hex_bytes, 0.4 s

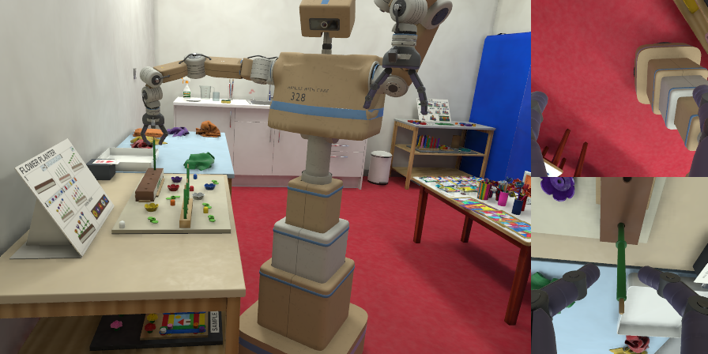R -483 364 1778, -7 94 32, -98 0 -21, 34, tips 0 -26 146, 0 25 147. L 343 87 1052, 0 100 0, -85 0 53, 126, tips 0 75 146, 0 -74 147. Base. Camera 562, 1 27 96, 100 -5 0

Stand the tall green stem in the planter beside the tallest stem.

C51707622730906535BAC8008008008008008008057FE803800800800000800800800800800800800800800
